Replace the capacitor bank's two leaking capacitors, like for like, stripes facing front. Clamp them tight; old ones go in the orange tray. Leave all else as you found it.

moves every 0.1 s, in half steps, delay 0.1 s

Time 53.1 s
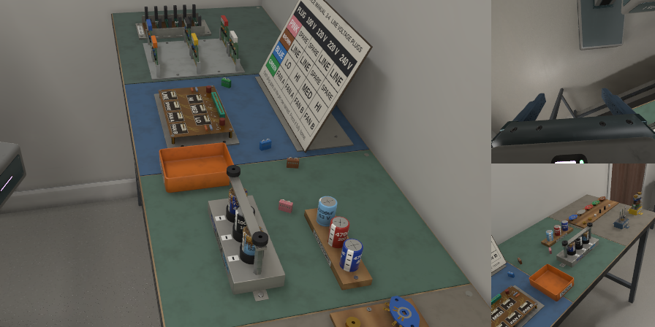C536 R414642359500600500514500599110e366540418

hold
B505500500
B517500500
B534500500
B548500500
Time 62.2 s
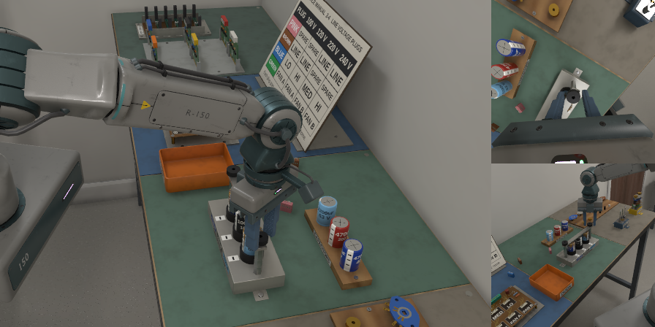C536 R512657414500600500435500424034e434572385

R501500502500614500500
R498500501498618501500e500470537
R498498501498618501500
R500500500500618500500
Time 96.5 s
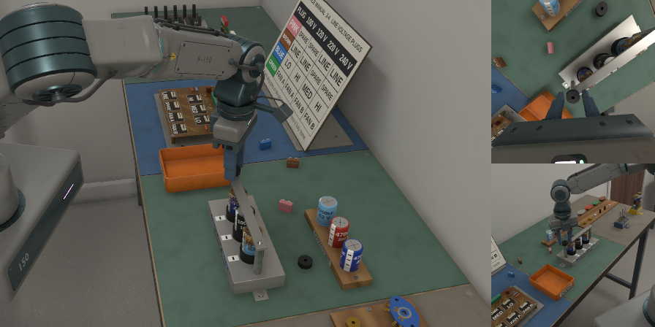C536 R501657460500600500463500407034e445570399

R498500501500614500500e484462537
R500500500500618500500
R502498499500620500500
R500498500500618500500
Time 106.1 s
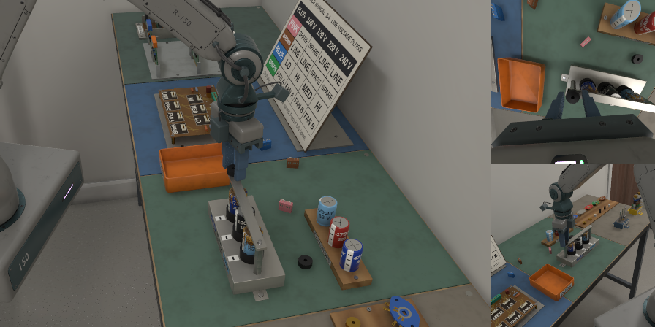C536 R501657460500600500552500414034e431547446

R500500500500436500500e502500480
R502500499500404500500
R502500499502386499500
R502500499502382499500
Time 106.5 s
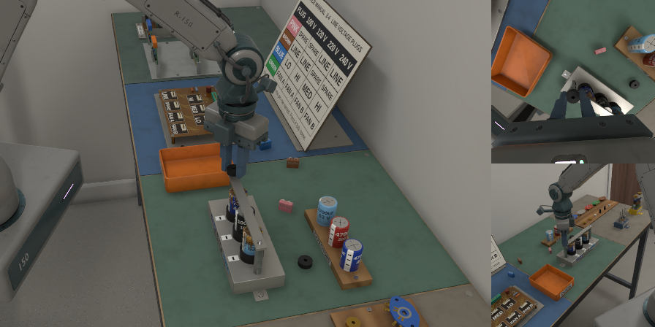C536 R501657460500600500587500451023e432547443

R502500499502380499500
R502500499502380499500
R502500499502382499500e506506467
R502500499502382499500
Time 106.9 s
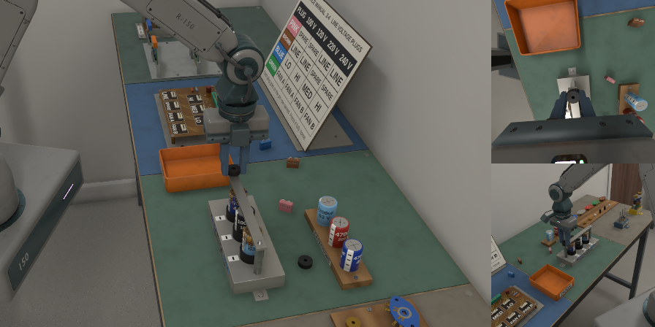C536 R501657460500600500598500521023e432548438

R502500499502382499500
R502500499502382499500
R500500500502382499500e506508462
R500500500502380499500
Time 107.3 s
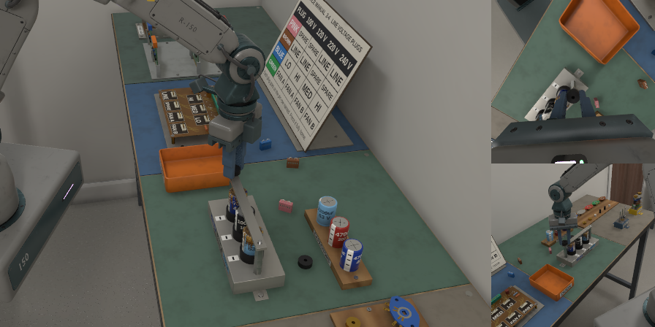C536 R501657460500600500551501586023e434549432

R500500500502380499500
R500500500503382501500
R500500500503382501500
R502500499503382501500e513520454
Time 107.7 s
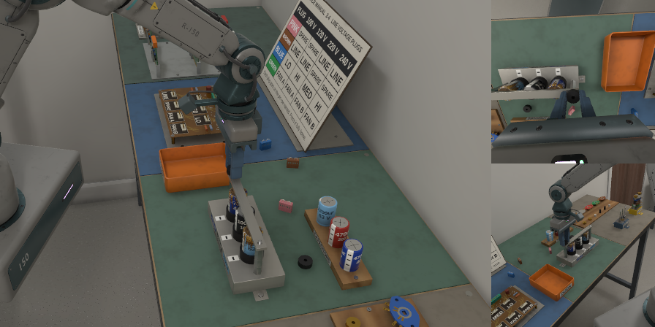C536 R501657460500600500461500592023e435551425

R500500500503382501500
R500500500503382501500
R500500500500380500500e515526454
R500500500500380500500
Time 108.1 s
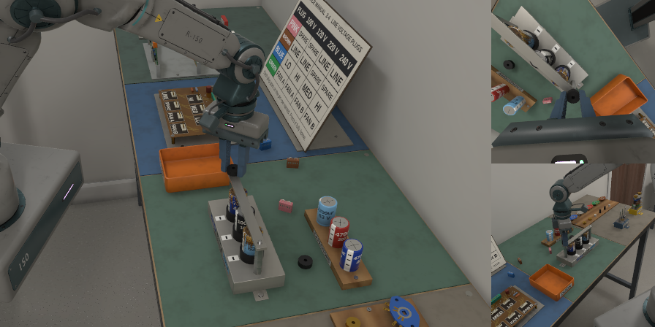C536 R501657460500600500410500543023e438555417

R500500500501382502500
R500498500500382500500
R500498500500382500500e517538453
R500498500501382502500
